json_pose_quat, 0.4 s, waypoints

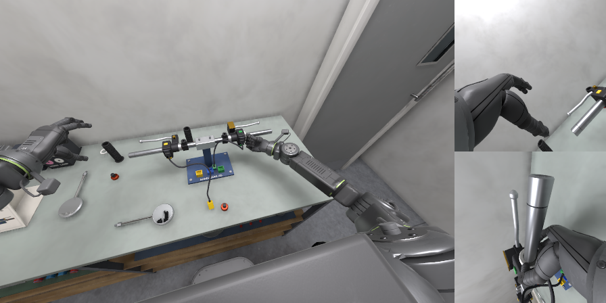R 580 -204 171, 42 82 38, 64 2 -76, 21, tips 13 16 91, 14 60 92, 5 38 53, -9 36 47, -18 35 42. L 491 289 342, 62 -16 -77, -74 20 -64, 76, tips 12 5 104, 20 -84 105, 5 -83 106, -8 -34 56, -18 -32 50. Base. Head -14 50. Camera 128 -18 637, 62 -15 -77, -24 -97 0
{"right": {"position": [0.580, -0.204, 0.171], "rotation": [0.714, -0.556, -0.035, -0.424], "gripper": 0.021, "thumb": [0.013, 0.016, 0.091], "index": [0.014, 0.060, 0.092], "middle": [0.005, 0.038, 0.053], "ring": [-0.009, 0.036, 0.047], "little": [-0.018, 0.035, 0.042]}, "left": {"position": [0.491, 0.289, 0.342], "rotation": [0.209, -0.571, 0.747, -0.268], "gripper": 0.076, "thumb": [0.012, 0.005, 0.104], "index": [0.020, -0.084, 0.105], "middle": [0.005, -0.083, 0.106], "ring": [-0.008, -0.034, 0.056], "little": [-0.018, -0.032, 0.050]}, "base": [0.000, 0.000, 0.000], "head": [-0.238, 0.873]}

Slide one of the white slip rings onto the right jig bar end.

{"right": {"position": [0.580, -0.202, 0.171], "rotation": [0.714, -0.557, -0.036, -0.423], "gripper": 0.023, "thumb": [0.013, 0.014, 0.091], "index": [0.014, 0.061, 0.092], "middle": [0.005, 0.038, 0.052], "ring": [-0.009, 0.036, 0.046], "little": [-0.018, 0.034, 0.043]}, "left": {"index": [0.020, -0.083, 0.105], "little": [-0.018, -0.033, 0.049]}}
